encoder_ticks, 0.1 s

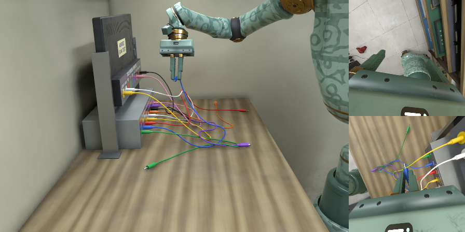R joints -38 57 57 110 116 -105 -2, 309 -549 1006, 35 18 -92, 47 -88 1, 11. L joints 29 -13 13 98 56 -165 59, 461 242 885, 0 0 -100, 0 -100 0, 110. Torso joints 371. Base. Camera 1176 181 1230, -72 -62 -31, -64 77 -5
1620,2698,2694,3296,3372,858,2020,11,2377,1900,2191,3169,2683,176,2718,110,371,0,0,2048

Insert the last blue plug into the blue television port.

1608,2652,2731,3299,3272,881,2196,0,2376,1901,2190,3168,2683,177,2718,110,371,0,0,2048
